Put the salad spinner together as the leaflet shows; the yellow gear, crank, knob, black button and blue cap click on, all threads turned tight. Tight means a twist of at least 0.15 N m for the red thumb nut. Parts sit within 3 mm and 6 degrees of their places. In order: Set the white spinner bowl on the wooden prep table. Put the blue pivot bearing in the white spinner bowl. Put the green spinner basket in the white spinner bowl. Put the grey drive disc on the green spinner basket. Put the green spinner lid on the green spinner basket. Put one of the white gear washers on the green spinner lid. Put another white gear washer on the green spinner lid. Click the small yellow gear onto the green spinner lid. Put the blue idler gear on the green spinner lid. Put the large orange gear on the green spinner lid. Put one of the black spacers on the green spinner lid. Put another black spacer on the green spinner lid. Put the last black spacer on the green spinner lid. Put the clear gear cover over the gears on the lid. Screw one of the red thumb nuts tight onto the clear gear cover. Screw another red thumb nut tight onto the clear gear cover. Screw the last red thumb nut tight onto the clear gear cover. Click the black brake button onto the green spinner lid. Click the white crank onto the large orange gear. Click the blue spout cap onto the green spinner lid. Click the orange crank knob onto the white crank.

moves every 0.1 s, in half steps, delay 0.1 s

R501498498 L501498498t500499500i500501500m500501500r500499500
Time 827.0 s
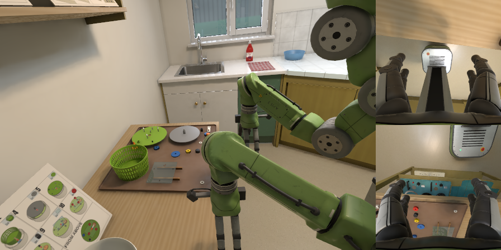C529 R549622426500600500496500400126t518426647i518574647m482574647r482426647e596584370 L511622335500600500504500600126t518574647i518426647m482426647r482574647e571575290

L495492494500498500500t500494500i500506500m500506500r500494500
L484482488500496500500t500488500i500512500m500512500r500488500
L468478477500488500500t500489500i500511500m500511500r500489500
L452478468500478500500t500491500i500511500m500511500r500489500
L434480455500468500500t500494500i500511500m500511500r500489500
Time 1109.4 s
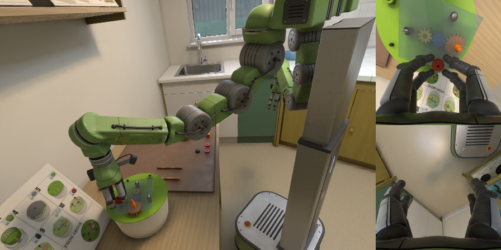C529 R634648563500600500428500430126t518426647i518574647m482574647r482426647e630612492 L431616360501600500549500413015t518516647i518485647m482485646r482516647e496574396

L503498500499378502500
L503498500500378500500
L503498500500378500500
L503498500500380500500
L504498501499380502500t500495500i500505500m500504500r500495500
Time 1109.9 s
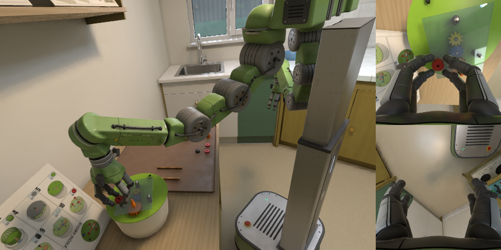C529 R634648563500600500428500430126t518426647i518574647m482574647r482426647e630612492 L431616360501600500600499503015t518516647i518485647m482485646r482516647e495576396

L504496501499378502500
L503498502500384500500t500495500i500505500m500505500r500495500
L502498501502402501500t500495500i500505500m500505500r500495500
L503498500500428500500t500495500i500505500m500505500r500495500
L503498500500464500500t500495500i500506500m500505500r500495500
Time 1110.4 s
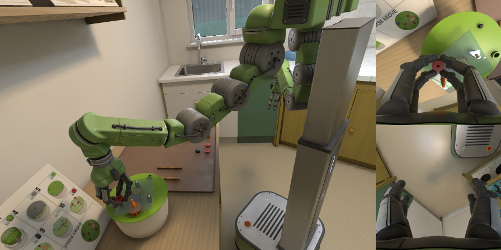C529 R634648563500600500428500430126t518426647i518574647m482574647r482426647e630612492 L431616360500600500554500584001t518508647i518491647m482490647r482510647e495577396

Lm500505500r500495500
Lt500496498i500506497m500505498r500495498
Lt500493496i500511494m500510495r500490495
L504498501499514502500t500490494i500514492m500513492r500487492
L504496501499544502500t500491495m500512493r500488493
L504496501500578500500t500489495i500515493m500514493r500486493
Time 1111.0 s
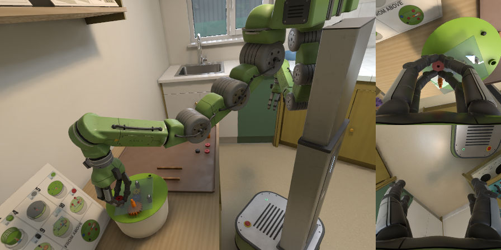C529 R634647563500600500428500430126t518426647i518574647m482574647r482426647e630612492 L431616360500600500548500588000t518506646i518495646m482494646r482505646e495577396

L503496500500604500500
L503496500500618500500t500491496i500514493m500513494r500487494
L503496500500622500500t500489495i500516491m500514493r500485492
L504496501500624500500t499489494i500517490m500515492r500484491
L504496501500624500500m500515492r500483491
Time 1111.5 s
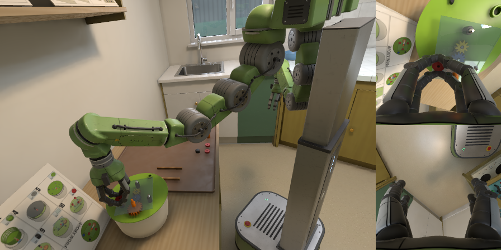C529 R634648563500600500428500430126t518426647i518574647m482574647r482426647e630612492 L431616360500600500599500517000t519503646i518496646m482497645r482504645e495576396

L504496501500624500500t499489494
L503496500500624500500i500518491
L503496500500624500500
L503496500500622500500
L503496500500622500500
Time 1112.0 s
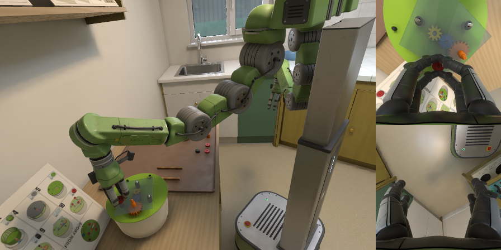C529 R634648563500600500428500430126t518426647i518574647m482574647r482426647e630612492 L431616360500600500559500419000t519503645i518496646m482497645r482504646e496574396

L504496501500624500500
L504496501500622500500
L504496501500622500500m500516491
L503496500499624502500
L502496501500624503500
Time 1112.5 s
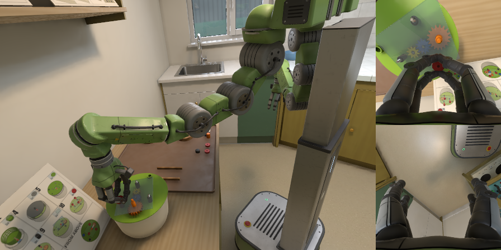C529 R634648563500600500428500430126t518426647i518574647m482574647r482426647e630612492 L431616360501600500455500411000t519503645i518496646m482498645r482504646e496571396

L504496501500622500500
L504496501500622500500m500515492
L503496500500624500500
L503496500500624500500
L503496500499622502500
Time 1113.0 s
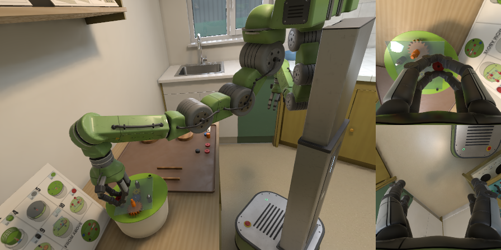C529 R634647563500600500428500430126t518426647i518574647m482574647r482426647e630612492 L431616360500600500400500500000t519503645i518496646m482498645r482505646e497567397

L504496501500622503500e503488500
L504498501500624500500
L503496500500624500500
L503496500500616500500t499491495i500517491m500513493r500483491
L503494500502600501500t499498498i500507495m500504497r500493495
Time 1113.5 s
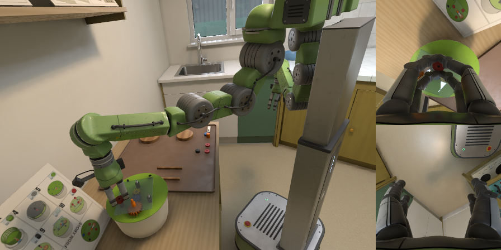C529 R634648563500600500428500430126t518426647i518574647m482574647r482426647e630612492 L431616360500600500455500589000t519503645i518496646m482498645r482505646e498563397

L503496500500572500500t499508501i500494499m500492501r500505499
L504496501500536500500t500512502i500488501m500487502r500511501
L504496501500512500500t500513502i500486502m500485503r500512502
Lt500509501i500490502r500510502
Lt500503500i500497500m500496500r500503500
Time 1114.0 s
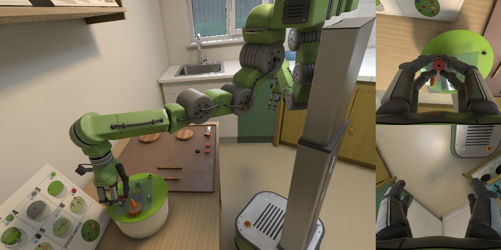C529 R634648563500600500428500430126t518426647i518574647m482574647r482426647e630612492 L431616360500600500507500600011t519514647i518487646m482487646r482513646e498560397

L502498501500484500500t500499500m500500499
L502498501500454500500i500501500m500501500
L503498500500422500500r500499500
L503498500500396500500
L503498500500382500500
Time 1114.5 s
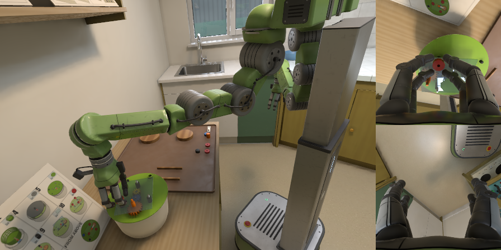C529 R634648563500600500428500430126t518426647i518574647m482574647r482426647e630612492 L431616360500600500477500597015t519516647i518484647m482484647r482516646e498562397

L503498500499378502500
L504498501499378502500
L503498502500378500500
L502498501500378500500
L503498500500378500500
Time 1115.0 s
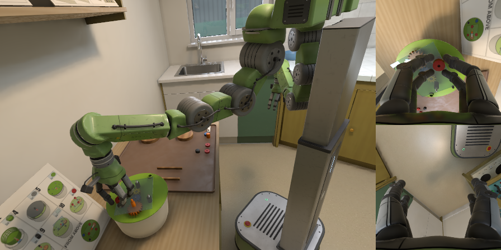C529 R634648563500600500428500430126t518426647i518574647m482574647r482426647e630612492 L431616360500600500403500526015t519516647i518484647m482484647r482515646e498567397

L503498500500378500500
L503498500500378500500
L503498502500378500500
L503498502500378500500
L503498500500376500500
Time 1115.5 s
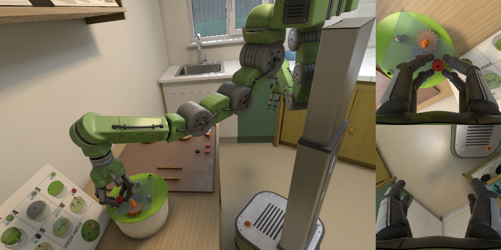C529 R634648563500600500428500430126t518426647i518574647m482574647r482426647e630612492 L431616360500600500433500426015t519516647i518484647m482484647r482515646e497571397

L503498500500376500500
L503498500500376500500
L502498501502378501500
L503496500500378500500
L504498501500378500500
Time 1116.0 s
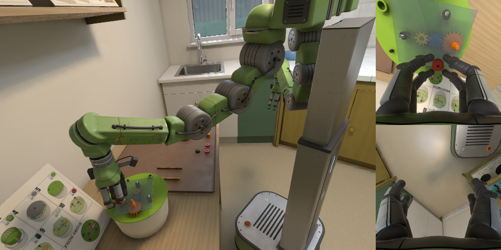C529 R634648563500600500428500430126t518426647i518574647m482574647r482426647e630612492 L431616360500600500536500407015t519516647i518484647m482484647r482515646e496574396

L503498500500378500500
L503498500500378500500
L503496500500376500500
L503498502500376500500
L503498502499378502500t500495500i500505500m500505500r500495500
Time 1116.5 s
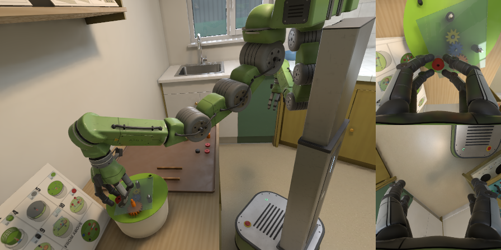C529 R634648563500600500428500430126t518426647i518574647m482574647r482426647e630612492 L431616360501600500600499490015t519516647i518484647m482484647r482515646e495575396

L503498500499378502500
L503498500500384500500t500494500i500505500m500506500r500495500
L503496500500398500500t500495500i500506500m500506500r500495500
L504498501500428500500t500495500i500505500m500506500r500495500
L504498501500464500500t500497500i500506500m500506500r500495500
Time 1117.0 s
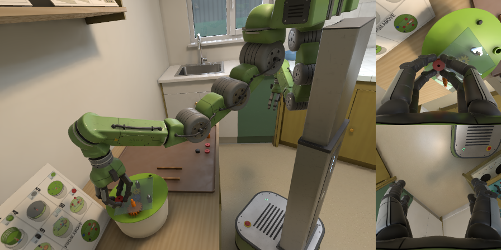C529 R634648563500600500428500430126t518426647i518574647m482574647r482426647e630612492 L431616360501600500559500581003t519509647i518490647m482490647r482510647e495576396

Lt500497498i500504498m500504498r500497498
Lt500492496i500511494m500510494r500491495
Lt500489494i500514492m500514492r500487493
Lt500490495
L503496500500514503500
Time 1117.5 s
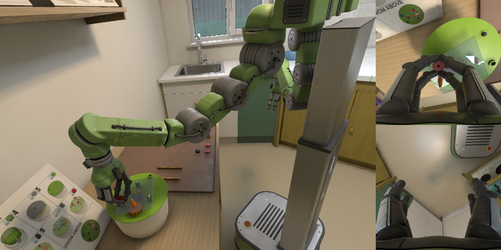C529 R634648563500600500428500430126t518426647i518574647m482574647r482426647e630612492 L431616360501600500545499589000t519506646i518494646m482494646r482506645e495576396

L503496500500546503500
L504496501500578500500
L504496501500604500500i500513494m500513494r500488495
L502496501500618500500t499492496i500513494m500512494r500487494
L503496500500622500500t499491496i500515493m500514493r500485493
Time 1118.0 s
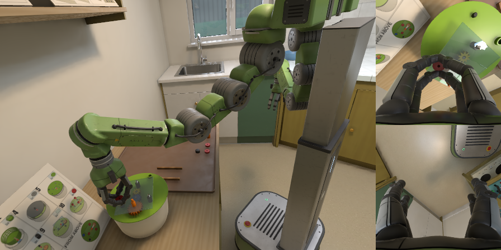C529 R634647563500600500428500430126t518426647i518574647m482574647r482426647e630612492 L431616360500600500582500557000t519503644i518497645m482498644r482505645e495576396

L504496501500622500500t499490495i500516491m500515492r500483491
L504496501500624500500
L504498501500624500500t499490495i500517491m500515492
L503496500500624500500
L503496500500622500500
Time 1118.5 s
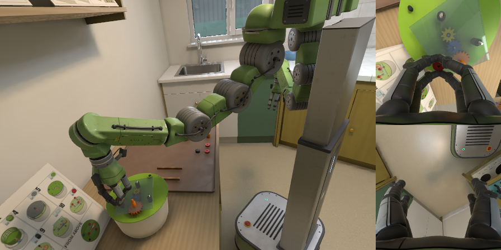C529 R634648563500600500428500430126t518426647i518574647m482574647r482426647e630612492 L431616360500600500588500452000t519502645i518496645m482498645r482505645e496575396

L504498501500622500500r500482491
L504498501500624500500
L503498500500624500500i500518490
L503496500500622500500t499490495
L503496500500622500500
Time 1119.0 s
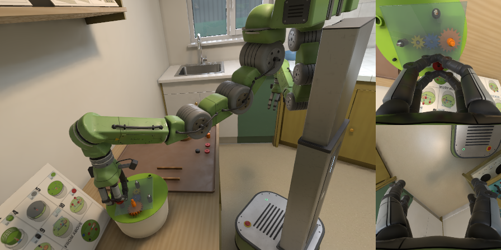C529 R634648563500600500428500430126t518426647i518574647m482574647r482426647e630612492 L431616360500600500497500400000t519502645i518495646m482499645r482505646e496573396

L503498500500624500500r500481490
L503498500500624500500i500519490m500516492
L504498501500624500500e504492501
L504498501502622501500
L503498500502622501500m500516491
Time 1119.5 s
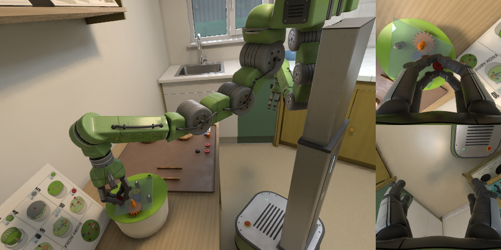C529 R634648563500600500428500430126t518426647i518574647m482574647r482426647e630612492 L431616360500600500409500458000t519501645i518496646m482499645r482506646e497570397

L503498500500624500500
L503496500499622502500
L502498501499622502500t499489494
L504498501500624500500
L503496502500624500500
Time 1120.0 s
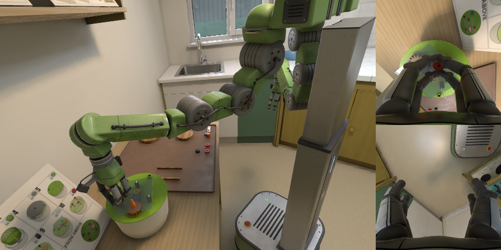C529 R634648563500600500428500430126t518426647i518574647m482574647r482426647e630612492 L431616360500600500421500561000t519502645i518495646m482499645r482506647e498565397

L503496500500616500500t499491495i500517490m500514492r500481490
L503498500500600500500t499499498i500508495m500503497r500491495
L503498500500572500500t499510501i500495499m500491501r500504499
L502496501502536501500t499514502i500489501m500485502r500509500
Lt499514502i500487502m500485503r500511501
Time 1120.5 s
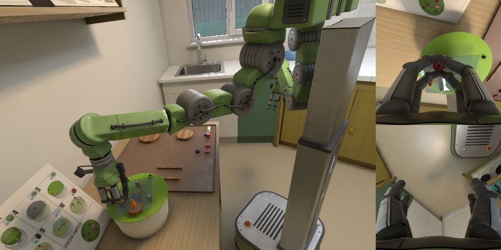C529 R634648563500600500428500430126t518426647i518574647m482574647r482426647e630612492 L431616360501600500502500600000t519503644i518496645m482498644r482506645e498561397

Lt500509501m500488502r500509501
L504500501t500502500i500497500m500496500r500503500
Lt500499500m500499500
Li500501500m500502500r500499500
L503496500500486500500
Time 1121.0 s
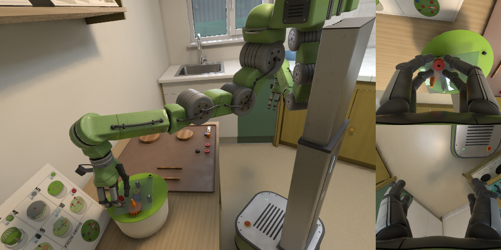C529 R634648563500600500428500430126t518426647i518574647m482574647r482426647e630612492 L431616361500600501507499600017t518517646i518484646m482483646r482517646e498560397

L503496500500456500500m500501500
L503498500500422500500
L503500500500396500500
L503498500500384500500
L504498501500378500500
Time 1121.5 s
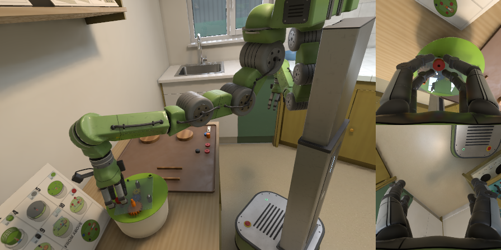C529 R634648563500600500428500430126t518426647i518574647m482574647r482426647e630612492 L431616360500600501459499591015t518516646i518484647m482484646r482516646e498563397

L503498502500376500500
L503498500498376499500
L502496501498376499500
L502498501500378500500
L503498500500378500500
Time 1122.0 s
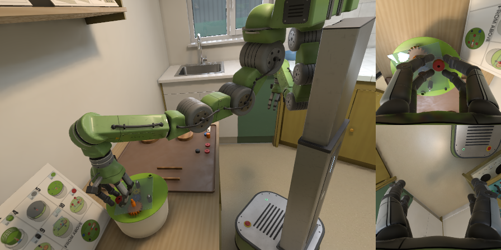C529 R634648563500600500428500430126t518426647i518574647m482574647r482426647e630612492 L431616360500600500400500504015t518516646i518485647m482484646r482516646e497568397

L503498500500378500500
L504498501500376500500
L503498502500376500500
L503498500500378500500
L502498501500378500500
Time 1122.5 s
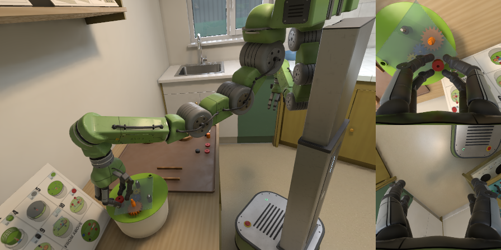C529 R634648563500600500428500430126t518426647i518574647m482574647r482426647e630612492 L431616360500600500451500413015t518516646i518485647m482484646r482516646e497572396

L503498500500376500500
L503498500500376500500
L503498500500378500500
L504498501500378500500
L503496502500378500500
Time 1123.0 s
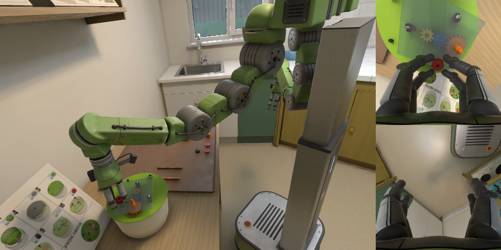C529 R634648563500600500428500430126t518426647i518574647m482574647r482426647e630612492 L431616360500600500556500417015t518516646i518485647m482484646r482516646e496574396

L504498501500376500500
L503496500500376500500
L503498500500378500500
L503498500500378500500t500495500i500505500m500505500r500495500
L503498500499378502500
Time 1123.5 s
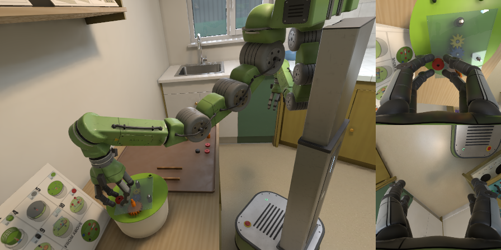C529 R634648563500600500428500430126t518426647i518574647m482574647r482426647e630612492 L431616360501600500599499512015t518516646i518485647m482484646r482516646e495576396

L503498500499384502500t500495500i500505500m500505500r500495500
L503496500500400500500t501500500i500505500m500505500r500495500
L504498501500428500500t500501500i500505500m500505500r500495500
L504498501500462500500i500505500m500505500r500495500
Lt500498499i500503499m500502499r500498499
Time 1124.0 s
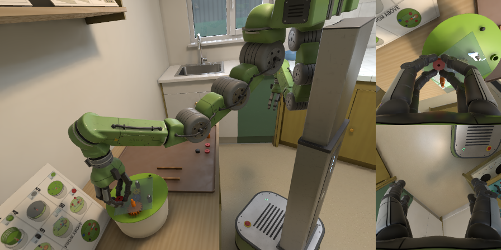C529 R634648563500600500428500430126t518426647i518574647m482574647r482426647e630612492 L431616360501600500550500587004t519512647i518491647m482492647r482509647e495576395

Lt500492497i500510495m500509495r500491495
Lt500487495i500516491m500516491r500484491
Lt500487494i500518490m500518490r500481490
L502496501499516502500t500489495
L502496501499546502500
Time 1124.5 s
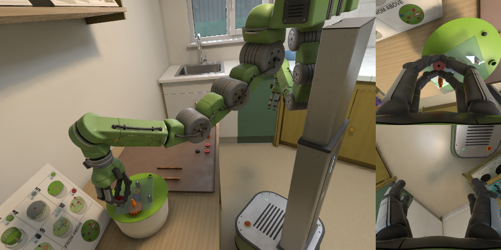C529 R634648563500600500428500430126t518426647i518574647m482574647r482426647e630612492 L431616360501600500545500589000t519508645i518496645m482494645r482506645e495577396

L504496501500578500500t500503502i500500502m500497502r500499502
L504498501500604500500t500499500i500503499m500504499r500496499
L503498500500618500500t500493497i500511495m500512495r500488494
L503498500500622500500t500487494i500518490m500521489r500480489
L503498500500622500500r500481490
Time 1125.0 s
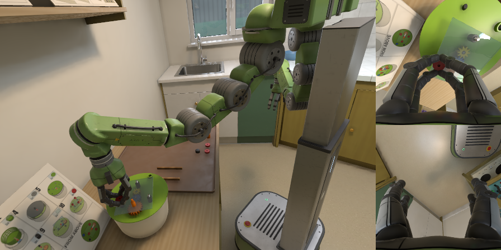C529 R634648563500600500428500430126t518426647i518574647m482574647r482426647e630612492 L431616361500600500593500538000t519506645i518497645m482494646r482506646e495576396

L504498501500624500500m500516491
L504498501500624500500
L506498499500624500500
L504498498500624500500m500515492
L503498500500624500500i500517491
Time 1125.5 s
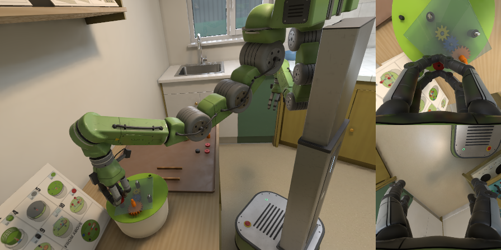C529 R634648563500600500428500430126t518426647i518574647m482574647r482426647e630612492 L431616361500600500575500434000t519505645i518497645m482498644r482505646e496575396

L503498500498624499500r500481490
L503500500498622499500
L503500500500622500500
L503498500500622500500
L503498500500622500500i500518490
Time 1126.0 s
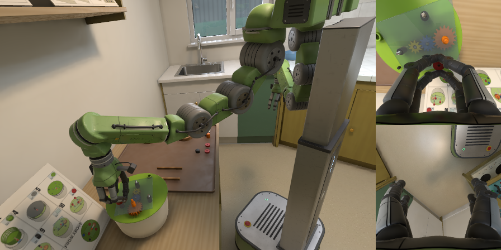C529 R635648563500600500428500430126t518426647i518574647m482574647r482426647e630611492 L431616360500600500475500403000t519504644i518497646m482499644r482505646e496572396

L503498500500624500500e503494502
L503500500500624500500
L502500501500624500500
L502500501500624500500
L502500501502622501500
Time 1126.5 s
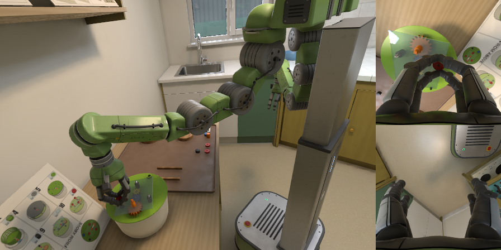C529 R635648563500600500428500430126t518426647i518574647m482574647r482426647e630612492 L431616360500600500402500479000t519504644i518496646m482499644r482506647e497569397

L502500501502622501500
L503500500500624500500
L503500502499624502500
L503498502500624500500
L503498500500616500500t499492496i500516491m500513494r500482490
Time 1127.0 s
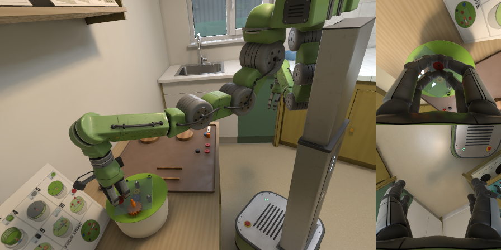C529 R634647563500600500428500430126t518426647i518574647m482574647r482426647e630612492 L431616360500600500437500577000t519504644i518496646m482499644r482506647e498565397

L503498500500600500500t499499499i500506496m500503498r500492495
L503500500502572501500t499508502i500494500m500491502r500504499
L502500501500538500500t500511502i500488501m500486503r500508499
Lt500512503i500487502r500507500
Lt500509501m500492501
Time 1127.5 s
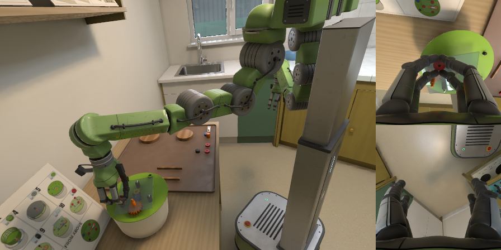C529 R634647563500600500428500430126t518426647i518574647m482574647r482426647e630612492 L431616360500600500507500600002t518510645i518492646m482492645r482510646e498561397

L503496500t500503500i500497500
Lt500499500
hold
L503496500
hold
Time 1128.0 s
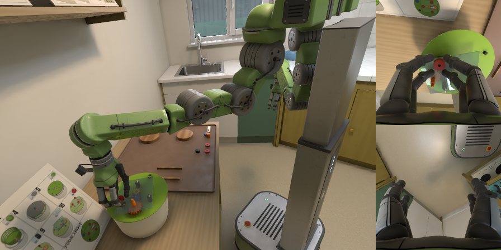C529 R634648563500600500428500430126t518426647i518574647m482574647r482426647e630612492 L431616360500600500508500600015t518516647i518484647m482484646r482515647e498561397

hold
hold
L503498500502470501500
L503498500502438501500
L503498500500412500500
L503498500500398500500
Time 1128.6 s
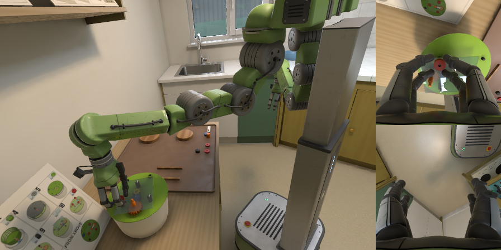C529 R634648563500600500428500430126t518426647i518574647m482574647r482426647e630612492 L431616360500600501487499599015t518515647i518484646m482484646r482515647e498562397

L504498501500390500500
L504498501500390500500
L503498500500390500500
L502498501500388500500
L503498500498388499500
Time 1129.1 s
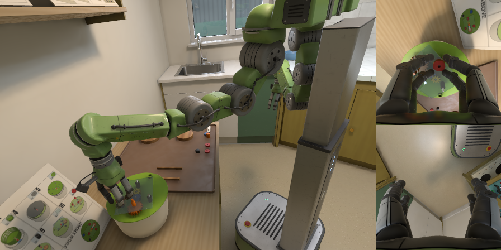C529 R634648563500600500428500430126t518426647i518574647m482574647r482426647e630612492 L431616360500600501411500546015t518515647i518484646m482484646r482515647e498567397

L503498502500390500500
L503498502500390500500
L503498500500390500500
L503496500500388500500
L503498500500388500500t500503500i500497500m500497500r500503500
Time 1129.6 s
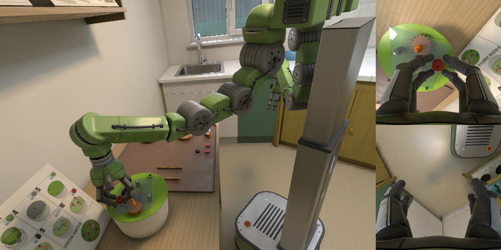C529 R634648563500600500428500430126t518426647i518574647m482574647r482426647e630612492 L431616360500600500413500451015t518515647i518484646m482484646r482515647e497570396

L503498500500388500500t500508500i500492500m500492500r500508500
L502498501500392500500
L503498502500404500500
L502498501500424500500
L493494500500454500500
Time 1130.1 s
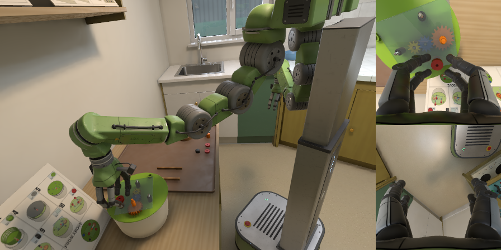C529 R634648563500600500428500430126t518426647i518574647m482574647r482426647e630612492 L431616360500600500491500400030t518523647i518477647m482477646r482523647e496573396

L484492498
L481494499
L484494498
hold
L500496500
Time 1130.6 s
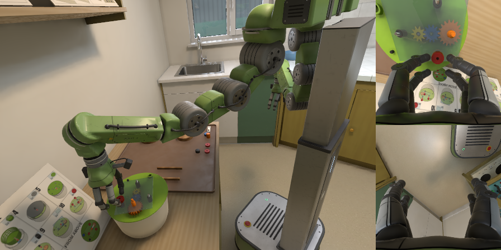C529 R634648563500600500428500430126t518426647i518574647m482574647r482426647e630612492 L427615360501600500511500401031t518523647i518476647m482476646r482523647e493569395

hold
hold
hold
hold
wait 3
L503498500502486501500
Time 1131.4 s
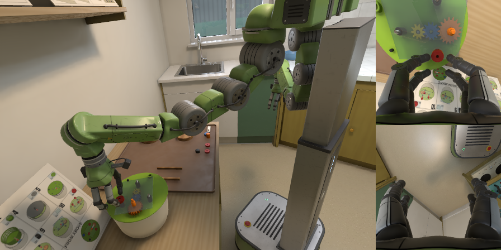C529 R634648563500600500428500430126t518426647i518574647m482574647r482426647e630612492 L426615360500600500511500401031t518523647i518476647m482476646r482523647e493569395

L503498500502474501500t500497500i500503500m500502500r500497500
L503498500499478502500t500495500i500505500m500504500r500495500
L504498501t500495500m500504500r500495500
L504498501500498500500t500495500i500505500m500504500r500495500
Lt500499500i500505500m500504500r500495500
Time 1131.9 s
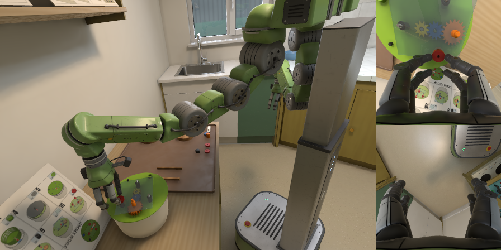C529 R634648563500600500428500430126t518426647i518574647m482574647r482426647e630612492 L426615360500600500524500403022t518519647i518480647m482480646r482519647e493570395

Li500501500m500504501r500495500
Lm500504501r500495500
Lm500505500r500495500
Lm500506500r500495500
Lm500506500r500494500
